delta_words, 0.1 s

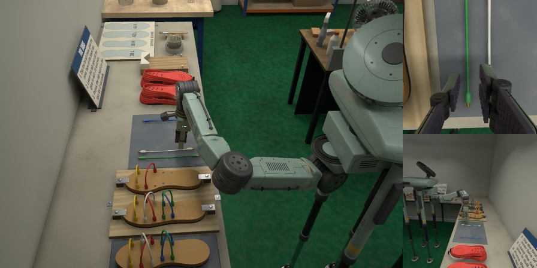R -53 944 1019, -10 100 2, -7 -2 100, 24. Base. Camera 1027, 2 66 75, 100 -3 0

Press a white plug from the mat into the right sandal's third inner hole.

R right 14 down 22 away 28 ccw 2 tipright 7 B500500500
